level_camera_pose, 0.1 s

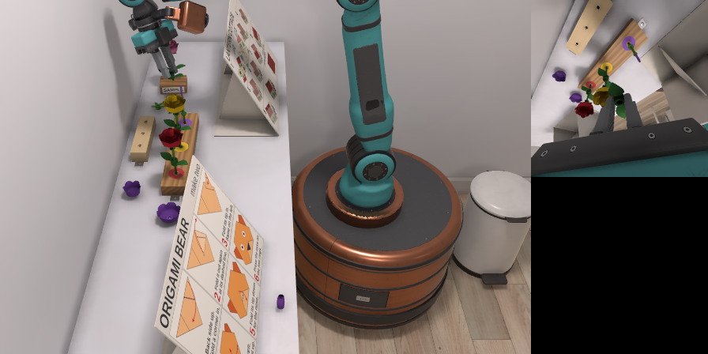R -251 808 1299, 32 92 -22, 56 1 83, 18. Base. Camera 1048, 0 67 74, 100 0 0
R437702575532592478556501583018 B500500500

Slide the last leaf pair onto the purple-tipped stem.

R437710580530593482551500586017
